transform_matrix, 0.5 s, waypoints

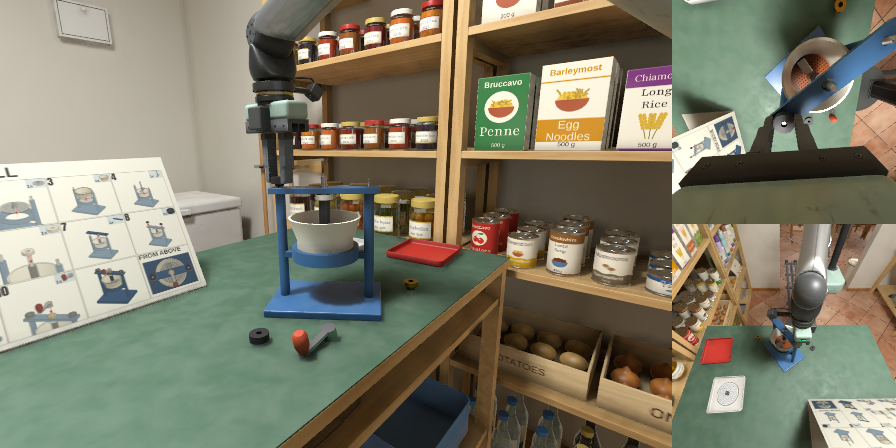R 657 -195 235, 0 0 -100, -100 0 0, 29. Base. Camera 166 212 292, 65 -73 -22, -75 -66 -2
matrix: -0.001 -1.000 0.002 0.657 -1.000 0.001 -0.003 -0.195 0.003 -0.002 -1.000 0.235; gripper: 0.029
base: 0.000 0.000 0.000

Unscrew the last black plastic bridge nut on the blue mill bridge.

matrix: 0.703 -0.712 0.001 0.657 -0.712 -0.703 0.000 -0.195 0.001 -0.001 -1.000 0.235; gripper: 0.000
